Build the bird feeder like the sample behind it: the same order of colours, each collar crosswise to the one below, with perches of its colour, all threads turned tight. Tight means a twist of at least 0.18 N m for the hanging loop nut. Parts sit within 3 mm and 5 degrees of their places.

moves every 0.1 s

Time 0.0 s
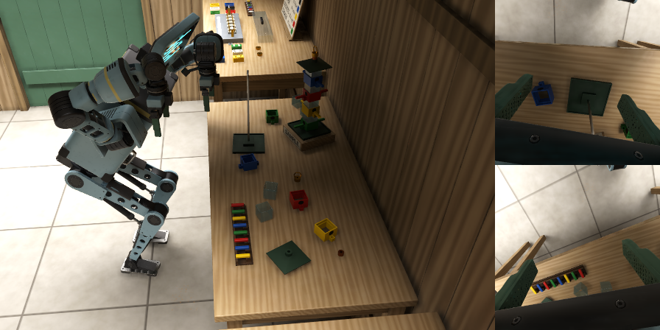C538 R425726582500600499509501600110e354699568 L459747657501600500509500600110e454717730

hold
R500498500e501501497 L500498500
R499494500e505502490 L499494500e502500498
R499489500e507500486 L499489500e502498497
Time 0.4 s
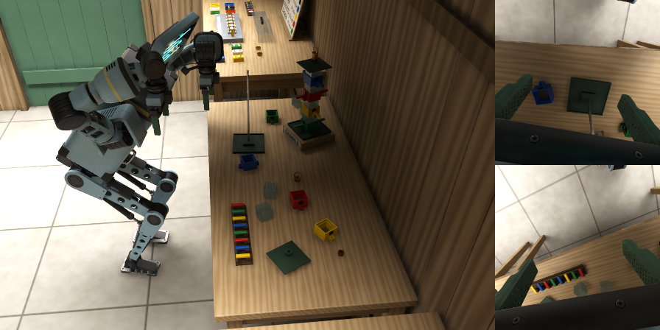C538 R425723582500600499509500600110e355699566 L459745657501600500509500600110e454717730

R499485500e507494487 L500484500e501492497
R499480500e506489489 L500480500e499487497
R499476500e506485492 L499476500500500499500e498484497
R500474499500500500500e505483495 L500474500e497483496
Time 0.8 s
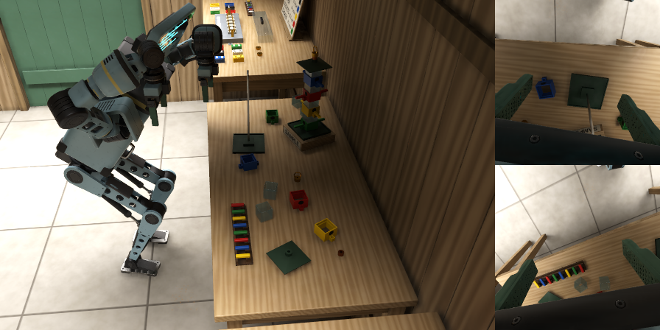C538 R425714582501600500509500600110e358695561 L458735657502600500509499600110e454711728

R500476500e504482497 L500475500e496482497
R500480500e502483497 L500481500e498484499
R500480500e502483497 L500480500e497483499
R501480500e502483498 L500480500e497483499
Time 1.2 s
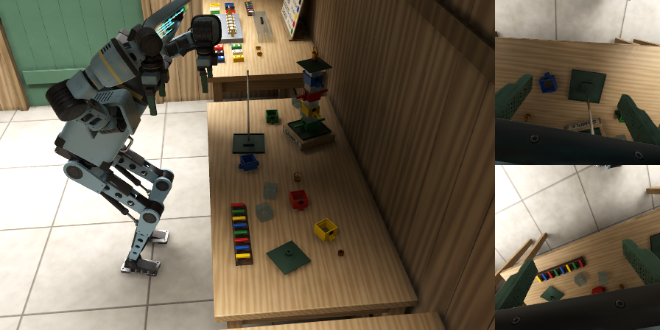C538 R425704582501600500509500600110e360687560 L458726657502600500509499600110e452703727

R501480500e502483499 L500480500e497483499
R500481500e501483499 L501481500e498484499
R499480500e500482499 L501480500e497483499
R500481500e500482499 L500481500e498482499
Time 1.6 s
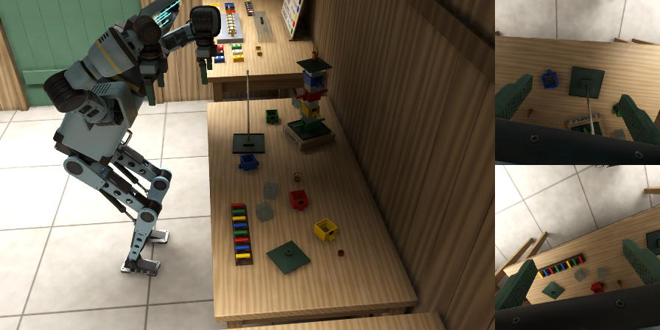C538 R425695582501600500509500600110e360679559 L459717657502600500509499600110e451696727

R500480500500500499500e501482499 L500480500e497482499
R500480500e501482499 L500479500e497482499
R500480500e501481500 L500480500e497482499
R500480500e501481500 L500480500e497482499
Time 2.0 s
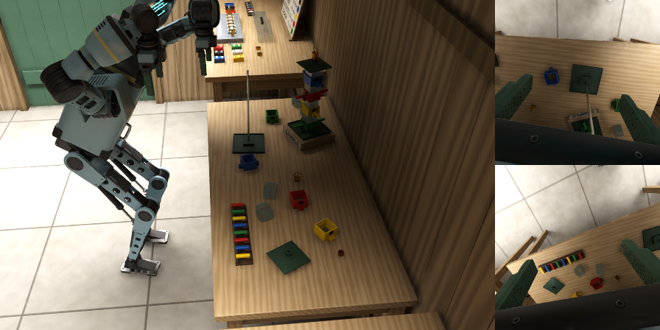C538 R425686582501600500509500600110e361670559 L459708657502600501509499600110e450688726

R500481500e501481500 L500481500e497482500
R500481500e501481500 L500481500e497482500
R500480500e501480500 L500481500e497482499
R500481500e501480499 L500481500e497482499
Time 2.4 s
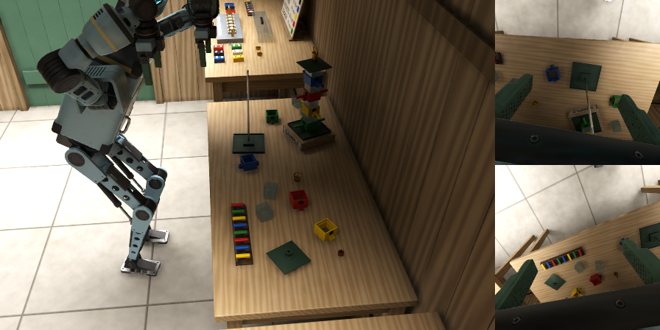C538 R424677582501600500509500600110e361662559 L459699657502600500509499600110e448680726

R501483500e501480499 L500482500e497482500
R501486500e500481498 L501486500e498484501
R501491500500500501500e501486497 L501492499e499489501
R502497500e503494498 L501498499500500501500
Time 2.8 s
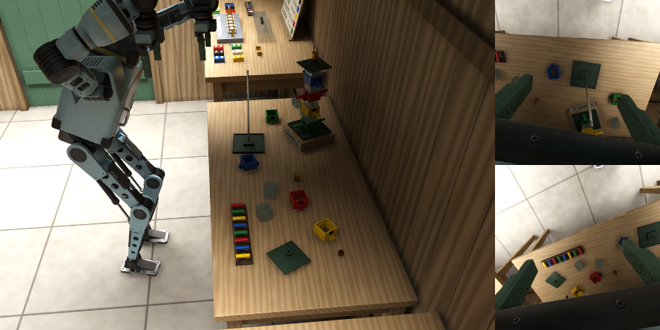C538 R425672582501600500509500600110e361654558 L459694657501600501509499600110e447673726

L501501500
hold
hold
hold
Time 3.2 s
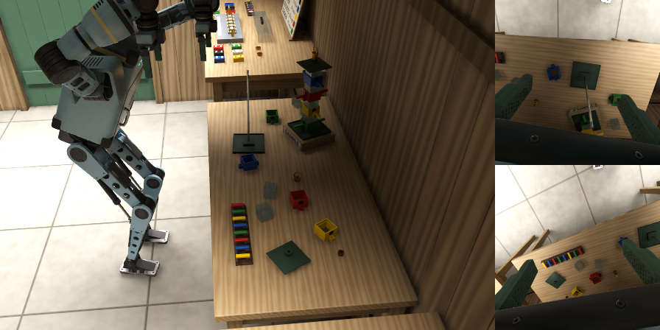C538 R425672582500600500509500600110e361654558 L459694657501600501509499600110e447673726

L500499500
B500498501
B499493504
B499487508
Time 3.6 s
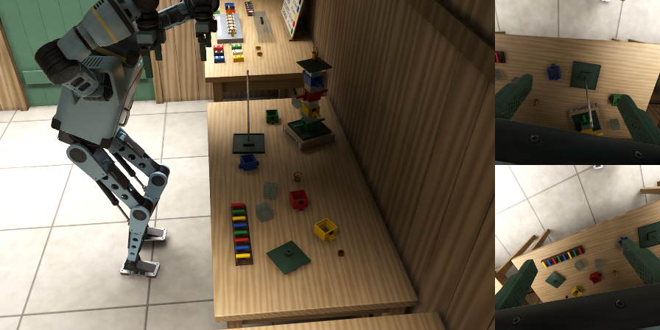C538 R426672582500600499508501600110e362654557 L459694657501600500508500600110e447673725

R499500497 B498481511
B497476514
B497472517
B497469519
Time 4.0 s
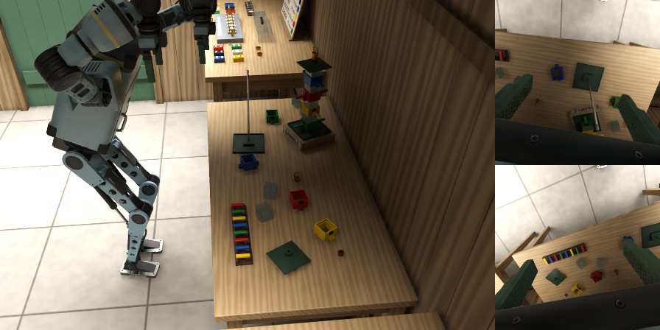C538 R428672573501600500504500600110e365654547 L458694650501600500503500600110e443673719

B497467520
B497466520
B497465520
B497466520
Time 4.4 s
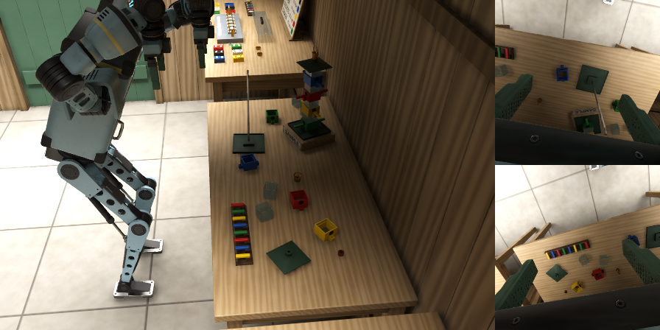C538 R433672563501600500497500600110e371654533 L457694641501600501497499600110e438673709

R500500500 B497469519
B497472517
B497476515
B498481512
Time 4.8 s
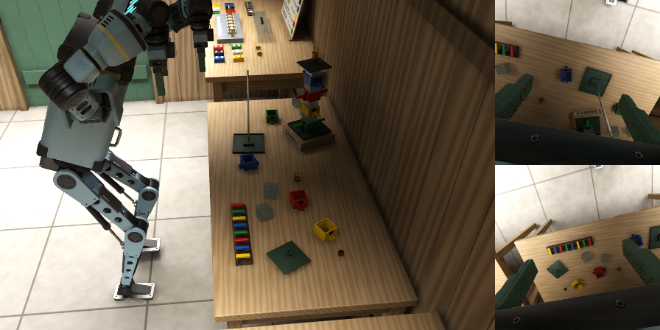C538 R436672555501600500492500600110e377654522 L457694635501600501492499600110e435673701

B499487508
B499492504
hold
hold
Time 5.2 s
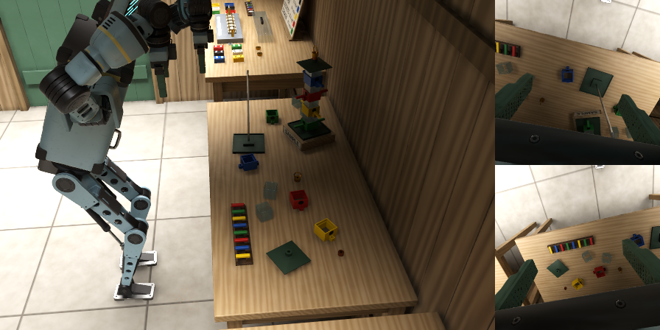C538 R437672553501600500491500600110e379654518 L457694633501600501491499600110e434673698

hold
hold
hold
hold
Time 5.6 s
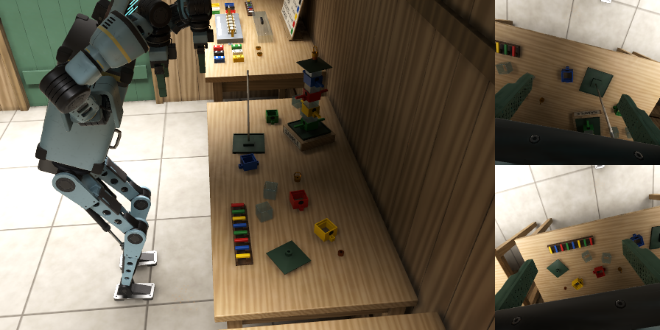C538 R437672554501600500491500600110e379654518 L457694633501600501491499600110e434673699

hold
hold
L501506508500494501470e500498511
L502513517499487502500e501498524
L503520528499479503500e498495538
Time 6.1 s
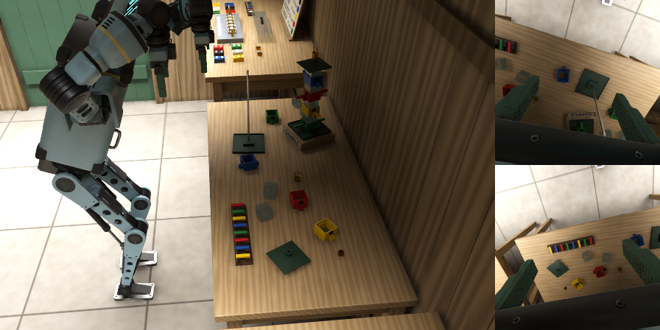C538 R437672553501600500491500600110e379654518 L458697637499600500482500598087e434672704

L504526537499473504500e495495547
L505529541498470504500e495501550
L505529541497469504500
L505529540497468504500
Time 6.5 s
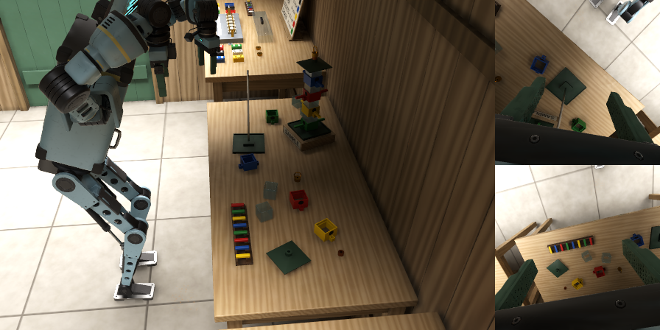C538 R437672554501600500491500600110e379654518 L460709654495600495441501581080e432673725

L506531540497468504500
L506530540496469504500
L506529540496469503500
L508529540496469502500
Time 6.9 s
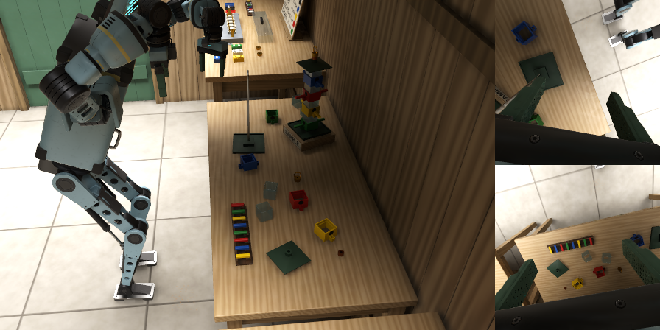C538 R437672554501600500491500600110e379654518 L463723672494599486410500544080e428682745

L510530538496469502500
L514530536495469501500
L519530533495469500500
L523530531496469500500
